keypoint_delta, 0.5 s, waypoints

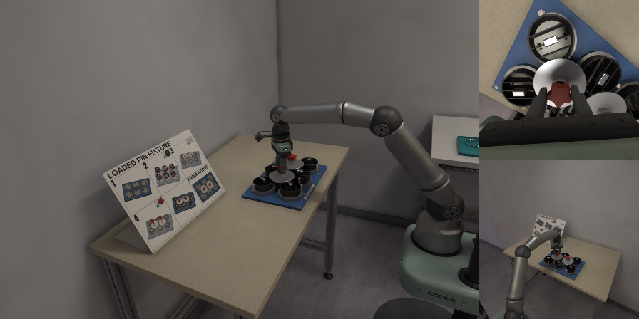R 121 601 1155, 0 100 0, -20 0 98, 39. Base. Camera 699, -3 43 90, 100 8 0

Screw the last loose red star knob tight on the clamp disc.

R500500500503500485498500516 B500500500
